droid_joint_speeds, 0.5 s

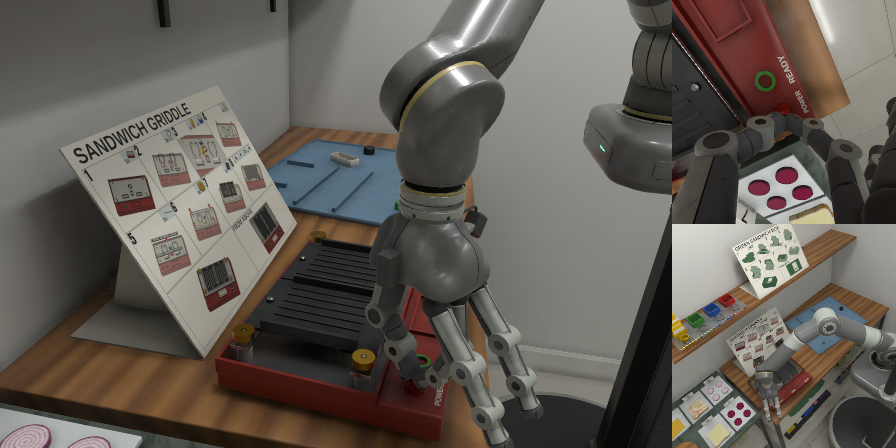R joints -47 49 13 83 -25 56 -99, 410 531 934, -2 3 -100, -84 54 4, 0, tips 0 -10 174, 30 113 166, 0 9 177, -30 115 165. Torso joints 830. Base. Camera 403 980 1301, 20 -89 -42, -97 -23 3

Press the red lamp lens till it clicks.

[0.00, 0.03, 0.00, -0.01, 0.00, -0.02, 0.01, 1.00, 0.000, 0.000, 0.000, 0.000, 0.006, -0.005, 0.000, 0.000, 0.000, 0.000, 0.005, -0.003, -0.002, 0.000, 0.000, 0.000]
